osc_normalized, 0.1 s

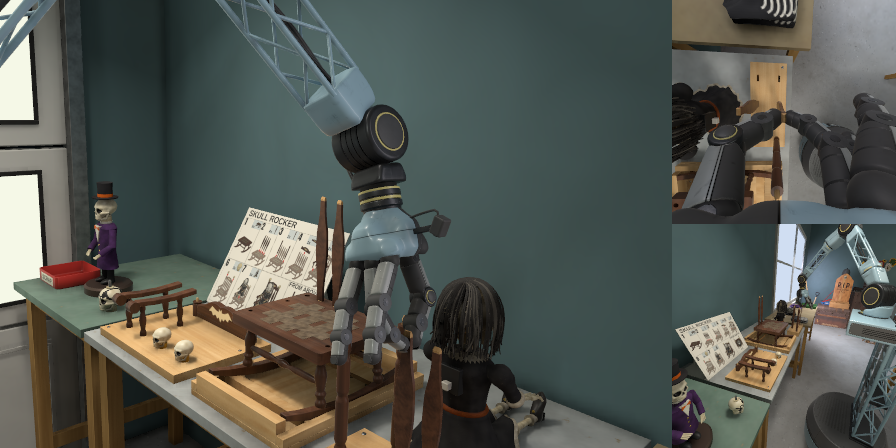R 638 -418 267, 1 -35 -94, -98 -17 5, 0, tips 0 -13 174, 30 99 175, 0 9 177, -30 99 175. Camera 108 -1022 589, 55 81 -21, 83 -55 4

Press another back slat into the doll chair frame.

[0.001, -0.002, 0.140, 0.000, 0.000, 0.000, 1.00, 0.000, 0.000, 0.000, 0.000, 0.000, 0.000, 0.000, 0.000, 0.000, 0.000, 0.000, 0.000]
